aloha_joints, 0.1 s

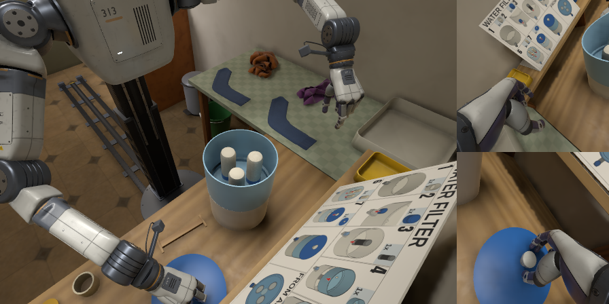R joints 33 37 -46 68 60 -41 -17, 613 -264 51, 0 0 -100, 86 50 0, 51, tips 15 14 124, 24 80 126, 6 80 125, -10 40 66, -22 39 60. L joints 93 62 -103 92 92 -43 0, 612 311 317, 0 0 -100, -87 50 0, 37, tips 15 -11 124, 15 -83 125, 6 -44 74, -10 -40 66, -22 -39 60. Torso joints 862. Base. Camera 803 -268 781, -49 44 -75, 68 73 -2
[1.632, 1.085, -1.802, 1.610, 1.598, -0.747, -0.005, 0.39, 0.015, -0.011, 0.124, 0.015, -0.083, 0.125, 0.006, -0.044, 0.074, -0.010, -0.040, 0.066, -0.022, -0.039, 0.060, 0.576, 0.640, -0.808, 1.193, 1.046, -0.707, -0.294, 0.53, 0.015, 0.014, 0.124, 0.024, 0.080, 0.126, 0.006, 0.080, 0.125, -0.010, 0.040, 0.066, -0.022, 0.039, 0.060, 0.862, 0.000, 0.000, 0.000]

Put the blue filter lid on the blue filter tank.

[1.632, 1.084, -1.802, 1.610, 1.598, -0.747, -0.005, 0.39, 0.015, -0.011, 0.124, 0.015, -0.083, 0.125, 0.006, -0.043, 0.074, -0.010, -0.040, 0.065, -0.021, -0.039, 0.060, 0.575, 0.633, -0.809, 1.178, 1.049, -0.697, -0.305, 0.53, 0.015, 0.014, 0.124, 0.024, 0.080, 0.126, 0.006, 0.080, 0.125, -0.010, 0.040, 0.065, -0.021, 0.039, 0.060, 0.862, 0.000, 0.000, 0.000]
